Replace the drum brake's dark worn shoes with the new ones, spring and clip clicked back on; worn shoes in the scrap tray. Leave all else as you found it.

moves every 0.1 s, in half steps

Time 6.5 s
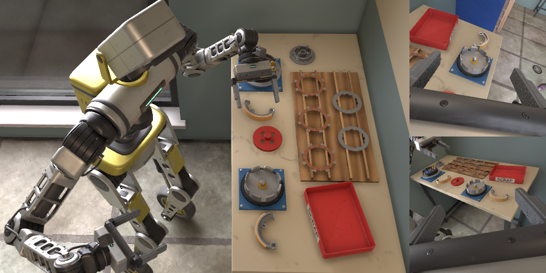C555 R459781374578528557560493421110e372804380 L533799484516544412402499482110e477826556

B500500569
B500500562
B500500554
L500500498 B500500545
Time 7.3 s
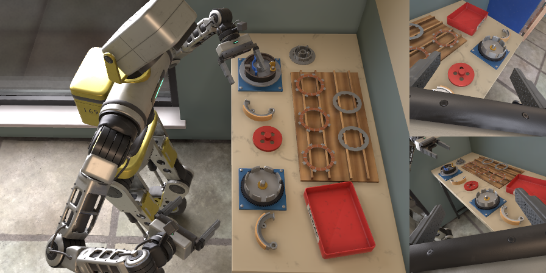C555 R488781386558528577581493442110e400804368 L527799513541544420411498453110e454827565

hold
hold
hold
L502502502500500500460
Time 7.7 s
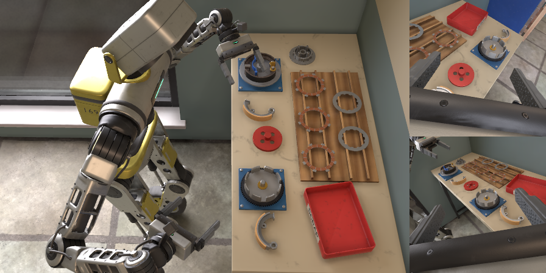C555 R488781386558528577581493442110e400804368 L527799513541544420411498454110e455827565

L505506509502494502460
L511512520503488507460
L520524536507480509460
L530534550510474514463
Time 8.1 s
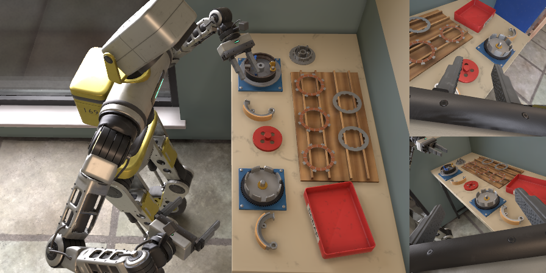C555 R488781386558528577581493442110e400804368 L529802517546548425416496446031e453826565

L535538557511470516500
L534538561511466516500
L532538560511466516500
L532540562511466516500
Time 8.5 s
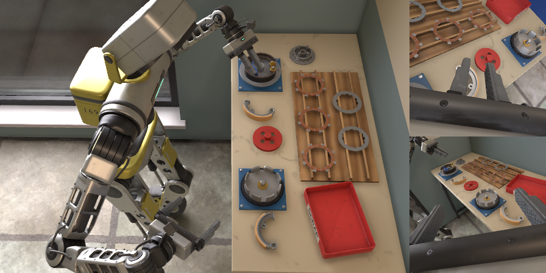C555 R488781386558528577581493442110e400804368 L535809528554558439429492430024e452824568

L534540563511466516500
L532540560511466516500
L532538560511468516500e515496507
L532538562511468516500
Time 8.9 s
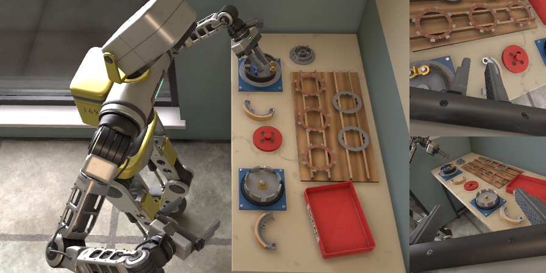C555 R488781386558528577581493442110e400804368 L542818542559569459450491414024e454823570

L530540562511466516500
L528540562511466516500
L528538562511468518500
L528536562511468516500
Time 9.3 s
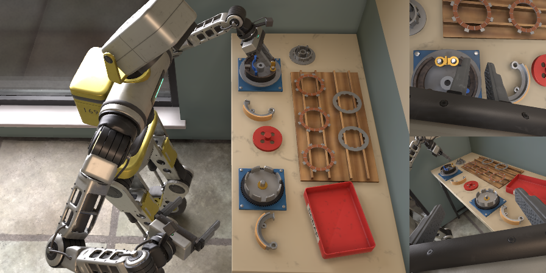C555 R488781386558528577581493442110e400804368 L550827557556581482476494403024e458821573

L527534555510470514500
L520530546508474512500
L513524533507482509500
L507518519505490505500
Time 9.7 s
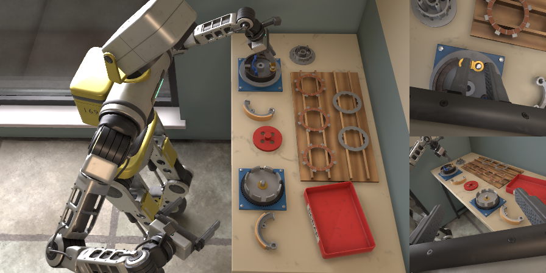C555 R488781386558528577581493442110e400804368 L554834567551586497495499400024e463820574

L505510507502496502500
hold
hold
hold
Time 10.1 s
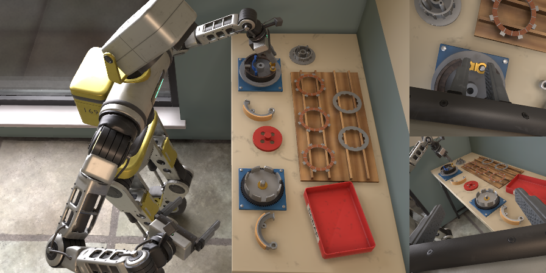C555 R488781386558528577581493442110e400804368 L555835568550587498497500400024e463820574

L498512500
L498526502
L498530502e488512486
L500524500
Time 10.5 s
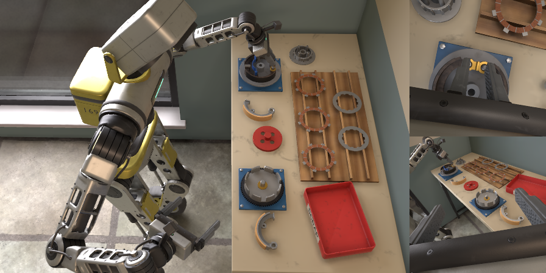C555 R488781386558528577581493442110e400804368 L554840568550587498497500400024e461821573

L500514498
L500506500
hold
hold
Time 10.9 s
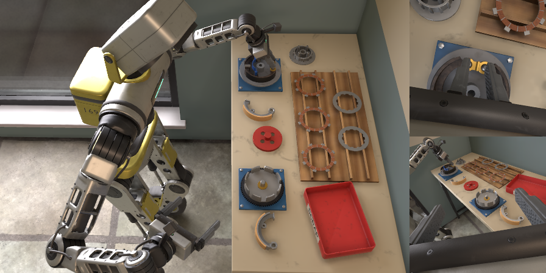C555 R488781386558528577581493442110e400804368 L555841568550587498497500400024e461822572

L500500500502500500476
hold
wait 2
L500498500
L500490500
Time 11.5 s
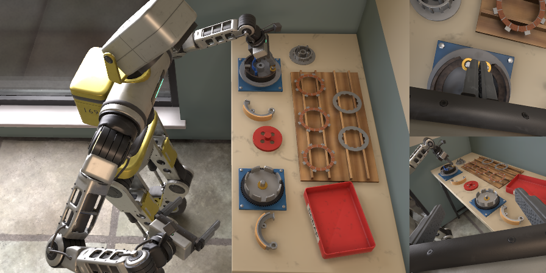C555 R488781386558528577581493442110e400804368 L555841568550587499497500400002e461822572

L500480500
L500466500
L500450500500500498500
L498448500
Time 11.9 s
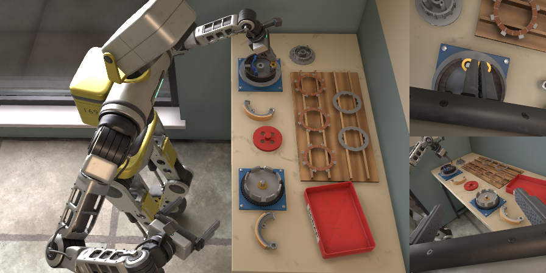C555 R488781386558528577581493442110e400804368 L554834568550586499497500400002e463820574

L500476500
L502488502
hold
L498500498
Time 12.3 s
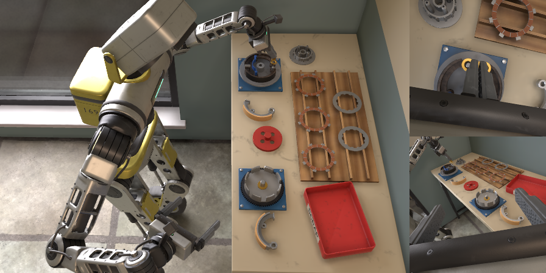C555 R488781386558528577581493442110e400804368 L555832568550587499497500400002e464819575

hold
hold
hold
L493496515500496500500
L484490532500490500500
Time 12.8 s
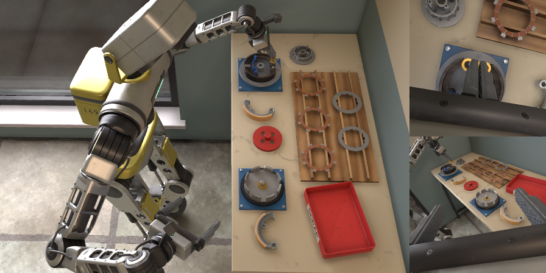C555 R488781386558528577581493442110e400804368 L554832570550587500499500400002e464819575

L472480556500482500500
L460476578500474500500
L454484591500470502500e471500501
L453500593500468502500
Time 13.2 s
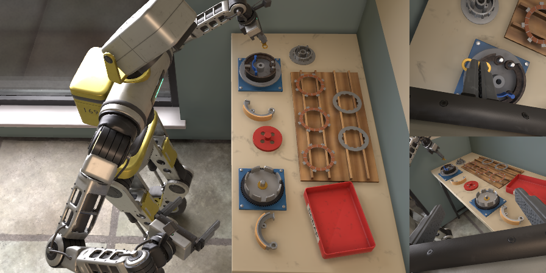C555 R488781386558528577581493442110e400804368 L545828587549587509518500402002e459819576

L459534584500472502500
L466564569500478500500
L472584554500482500500
L478588543500484500500
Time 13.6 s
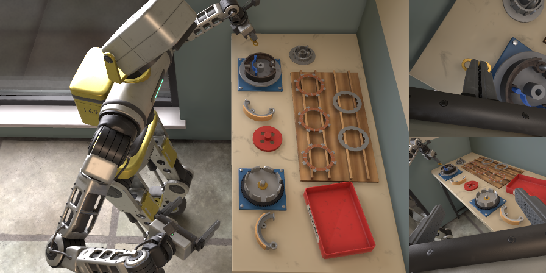C555 R488781386558528577581493442110e400804368 L539839600547587515533499405002e450821572

L485576530502490500500
L488558520502494500500
L494538509500496500500
L500524502e500508488
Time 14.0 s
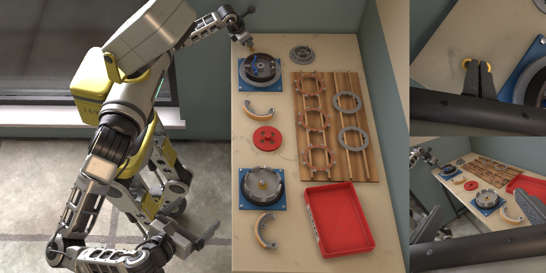C555 R488781386558528577581493442110e400804368 L536853605546587518538500408002e447823568

L500512500e502506490
L500504500500500500522
hold
hold
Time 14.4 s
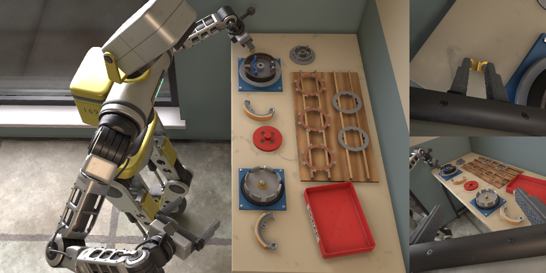C555 R488781386558528577581493442110e400804368 L536855605546587519538500408024e447824567

L500498498
hold
hold
hold
L500486500
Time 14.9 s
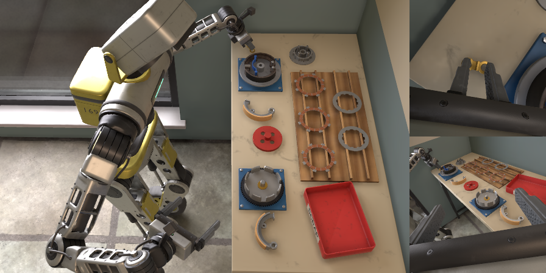C555 R488781386558528577581493442110e400804368 L536854605546587518538500408024e447824567

L500468500
L500440498500502500500
L502420490500504502500
L504418468499510508500
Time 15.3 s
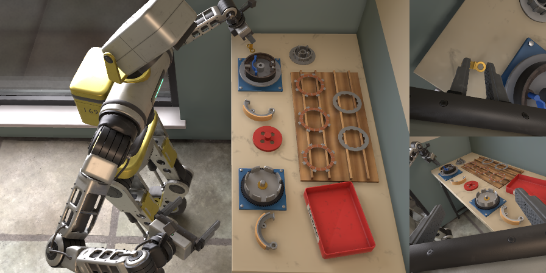C555 R488781386558528577581493442110e400804368 L536843604546587518537500407024e448822571

L506432442498518512540
L509454424497526516540e520464548
L509478414497530520540e517452556
L507500412497530520540e517448554
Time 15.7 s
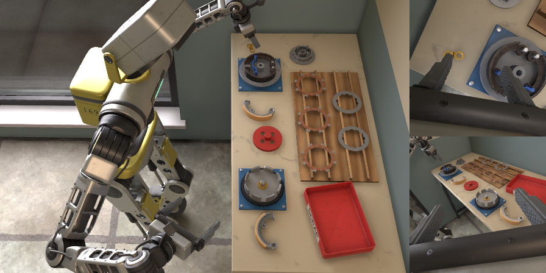C555 R488781386558528577581493442110e400804368 L538832589538592509520502402075e453814581

L507514414497528520500e524462537
L508522422495526517500e529480519
L507520436496522513500
L504516456496516510500
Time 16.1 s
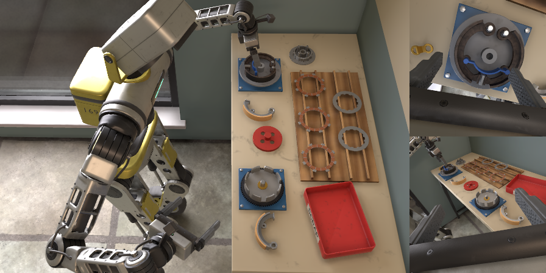C555 R488781386558528577581493442110e400804368 L539836572527596501501501400104e459809586

L501508474499510506500
L500504488
hold
hold
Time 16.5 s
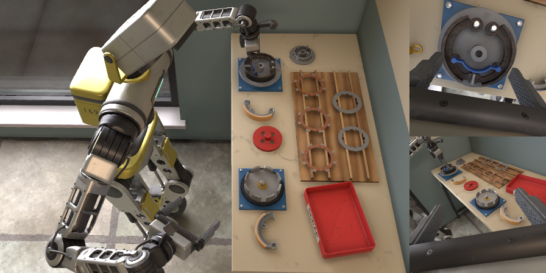C555 R488781386558528577581493442110e400804368 L539837569524597500497500400104e461808587

hold
L502514498498500500500
L502528498
L500532500
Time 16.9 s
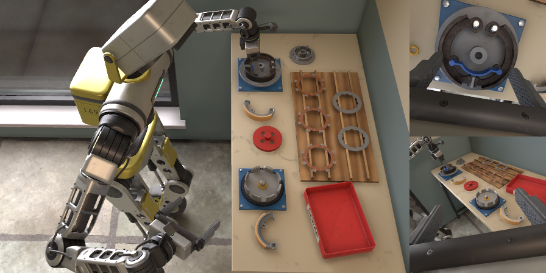C555 R488781386558528577581493442110e400804368 L540840568524597499497500400104e460809586

L500526500500498498500
L500514500
L500504500500500500500
hold
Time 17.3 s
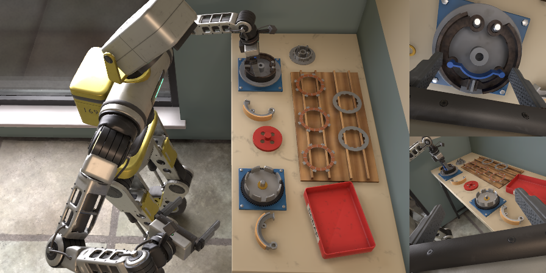C555 R488781386558528577581493442110e400804368 L540843568525597499498500400104e458810585

hold
L500500500500500500460
L500500500500500500460
L500500500500500500460
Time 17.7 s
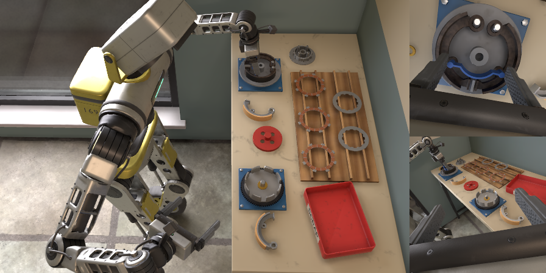C555 R488781386558528577581493442110e400804368 L540843568525597499497499400088e459810585

L500500500500500500490
L500498500500500500490
L500490500500500500490
L500480500
L500466500
L500460500
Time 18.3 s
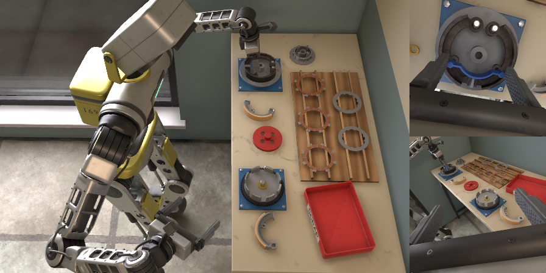C555 R488781386558528577581493442110e400804368 L540838568525597499497500400087e460809586

L500468500
L500476500e506486511
L498486500e502488511
hold
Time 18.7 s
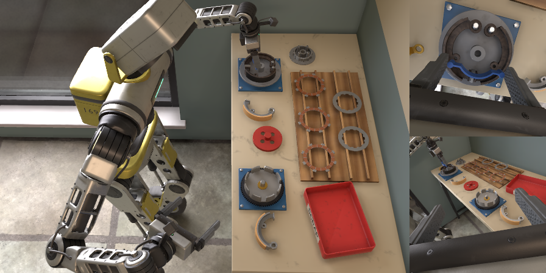C555 R488781386558528577581493442110e400804368 L539834568525597499498500400087e461806588

L500500500
hold
L502498500
L510490504500498498500
L523480508501498494500
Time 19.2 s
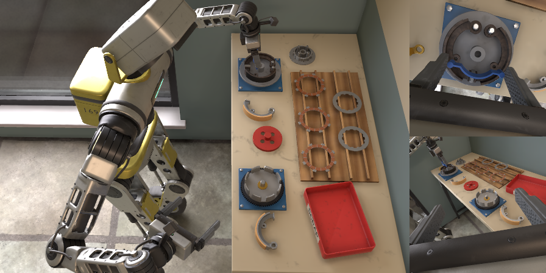C555 R488781386558528577581493442110e400804368 L540834569525597499498499400087e462806588

L550470517502496488500
L576466528501492482500
L593470535502490478500
L601480536502490476500
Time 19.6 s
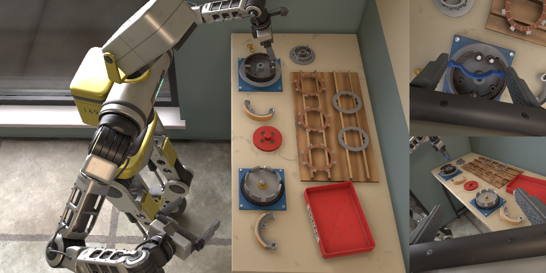C555 R488781386558528577581493442110e400804368 L555827574536593502503501400087e470802590

L603496536503488474500
L603508536503488474500
L603516536504490474500e545510477
L603520536504490474500e548516470
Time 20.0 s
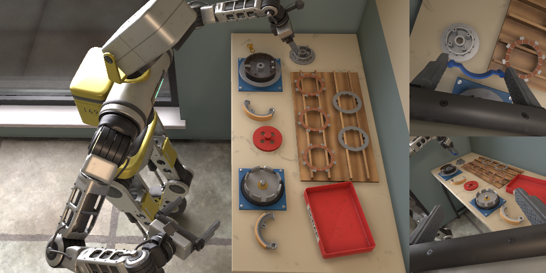C555 R488781386558528577581493442110e400804368 L574827581550587506511501401087e480802587

L601524536503490474500
L599526536503488474500
L596534533502490476500
L588546530504490478500
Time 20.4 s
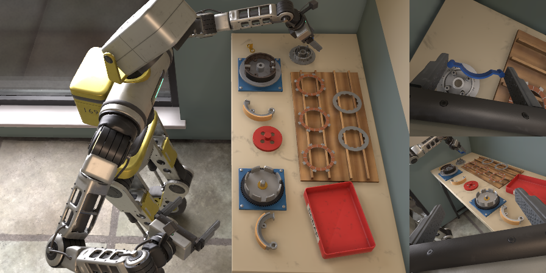C555 R488781386558528577581493442110e400804368 L596832589563576512519500402087e492804579

L573562525503492482500
L554574518502494486500
L531570509502496490500
L514558502
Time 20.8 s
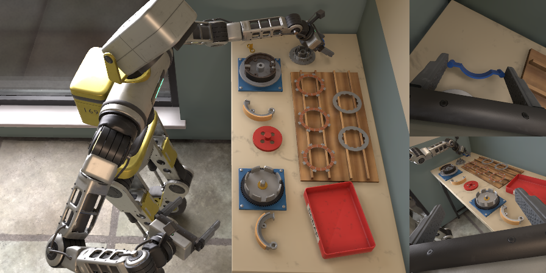C555 R488781386558528577581493442110e400804368 L610846594571568517524499403087e500806571

L506540499
L502526498
hold
L498504500500500500517
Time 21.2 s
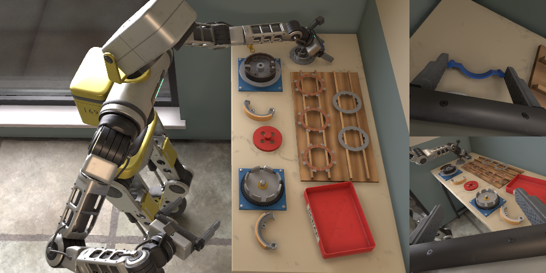C555 R488781386558528577581493442110e400804368 L611853594572567518524500403087e502807568

hold
hold
hold
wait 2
L500486500
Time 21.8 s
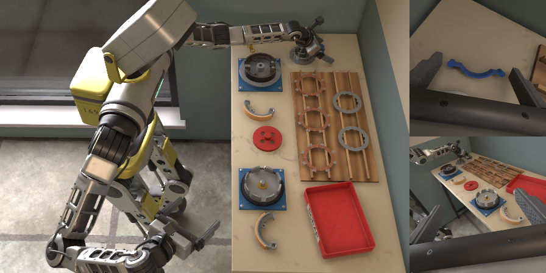C555 R488781386558528577581493442110e400804368 L611853594572567518524500403104e502807568

L496470499
L476450498500502502500
L452440494499504504500e448508540
L431442490499504504500
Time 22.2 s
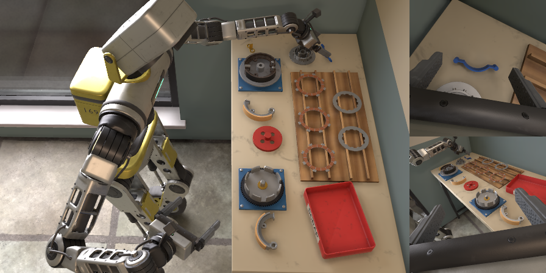C555 R488781386558528577581493442110e400804368 L606844593571568517523500403104e495807574

L413454487499506506460
L405466485499506506460
L401472485499506506460
L401476485499506506462
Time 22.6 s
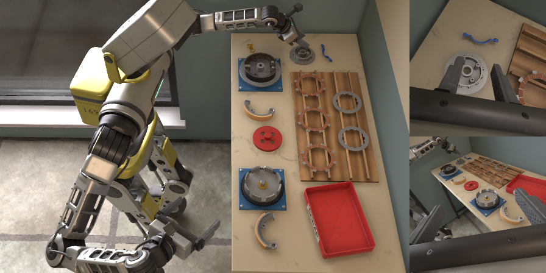C555 R488781386558528577581493442110e400804368 L584835590569571513519500402029e477807585

L399476484499508508500e415498522
L399478484499508508500
L399484484499506508500
L399500486499506508500
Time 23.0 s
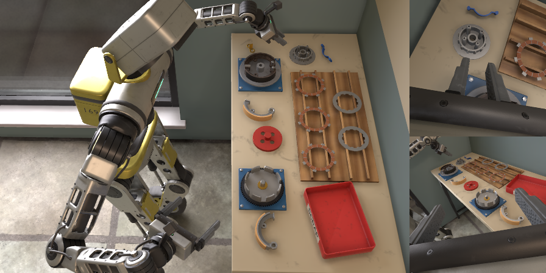C555 R488781386558528577581493442110e400804368 L562830587566575509514500401026e459807588

L403514487499506506500
L415526489499504506500
L428528492499504506500
L452524494
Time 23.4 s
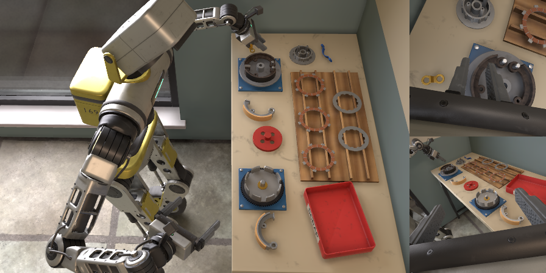C555 R488781386558528577581493442110e400804368 L546835584563577507510500401026e441809583

L472516497
L488510498
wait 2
L500500500
L500502500
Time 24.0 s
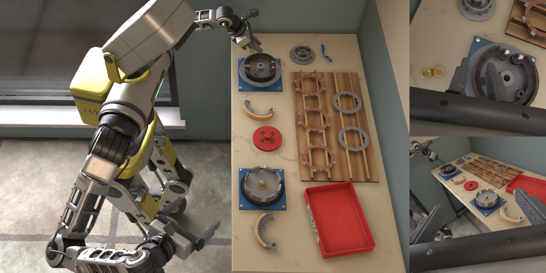C555 R488781386558528577581493442110e400804368 L543837584563577506510500401026e438810582

L500510502
L500518502
L500526502
L500530502
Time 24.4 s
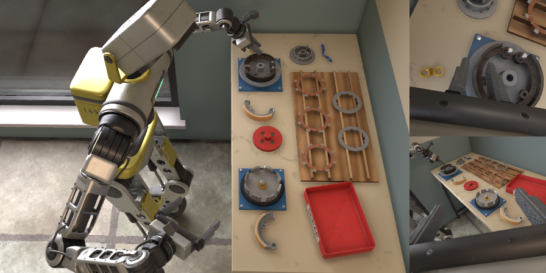C555 R488781386558528577581493442110e400804368 L543841584563577506510500401026e437810581

L500524500500502500500
L498518500
hold
hold
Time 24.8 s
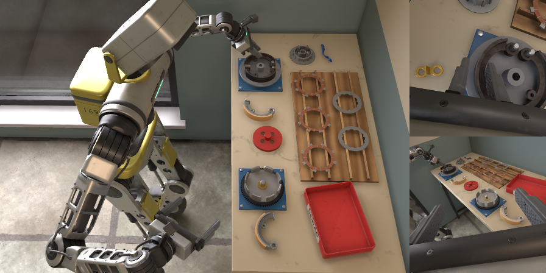C555 R488781386558528577581493442110e400804368 L543845584563577506509500400026e436811580

L500500500
L500500500500500500473
hold
hold
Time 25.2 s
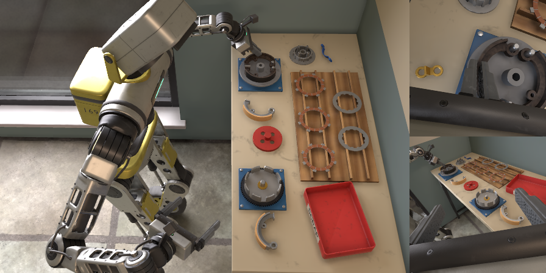C555 R488781386558528577581493442110e400804368 L543845584563577506509500400005e436811580

hold
L500494498
L500480498
L500462498
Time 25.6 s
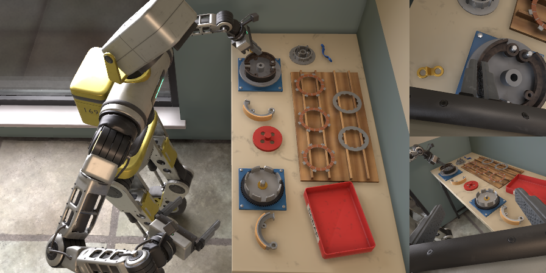C555 R488781386558528577581493442110e400804368 L543842584563577506509500400005e437811580

L498448500
L498448500
L500460500
L502478500
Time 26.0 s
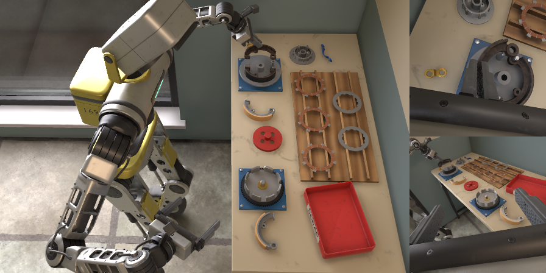C555 R488781386558528577581493442110e400804368 L542833584563578506509500400005e438808583

hold
hold
hold
R509512506497500504460 L504494487500502500500
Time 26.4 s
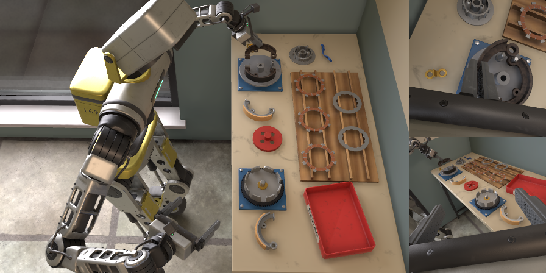C555 R488782386558528577581493442110e400804368 L543832584563578506509500400005e438808583

R522528514493502507460 L510486467500504500500
R540548525488504512460 L521476441500510500500
R553566534483504515460 L528472420500514500500
R563576537480504519463 L533474404500516500500
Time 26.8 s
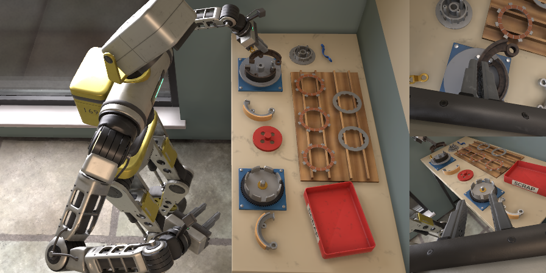C555 R497793392556541572580495441027e401801365 L548827570563578501501500400005e445808585

R564576538478506521500 L534484400498518500500e566488520
R559570537480506519500 L533494406498516500500
R553564534483506515500 L529500416498514500500
R550560529483506513500 L526500421500514500500
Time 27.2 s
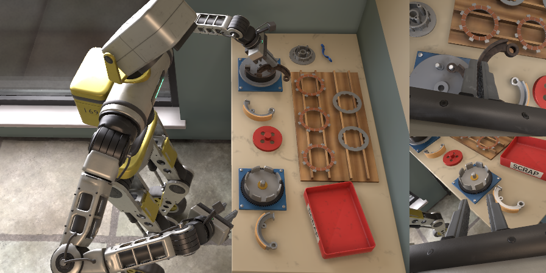C555 R509806399552556565579498439027e410790355 L554826553563578495491500400005e459806589

R545556524483506513500e560486480 L523502427500514500500
R543554522485504514500e567534502 L525504429500512500500
R548558529485504516500e576560515 L526504423498514500500
R557568534483506517500e591566526 L530502410498516500500
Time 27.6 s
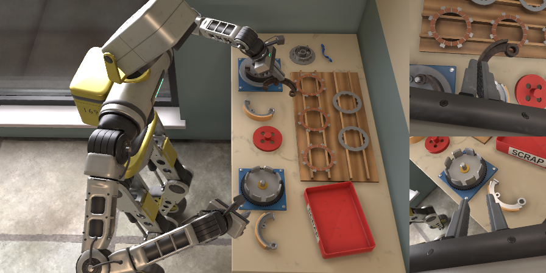C555 R518819405547568556577499436027e424793354 L559827536562578489482500402005e472806587

R563574537480506519500 L534504400498518500500
R562576539478506521500 L534504396500518498500e572538435
R557574536479504517500 L535504394500518498500e566536426
R544570528483504513500 L535504394498518500500
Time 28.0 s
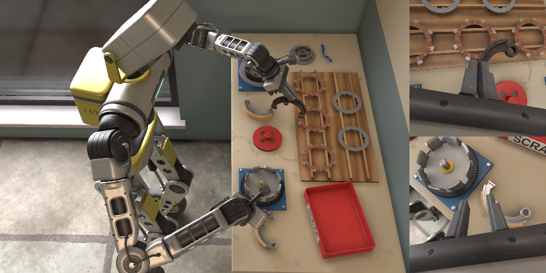C555 R533837414537583542575500434027e445805363 L567828512560578480468501405005e488813574

R527560517490504508500 L534504396498518500500
R511544506495502503500 L532504396498518500500
R502526500 L532504396500518500500
L532504396500518500500
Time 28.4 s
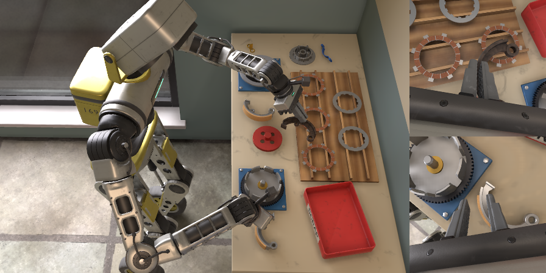C555 R535845415535585539574500433027e450809367 L574829492557578473457501410005e500815557

L534504396498518500500
R500500500 L534504396498518500500
L534504398498518500500
L534504398498518500500
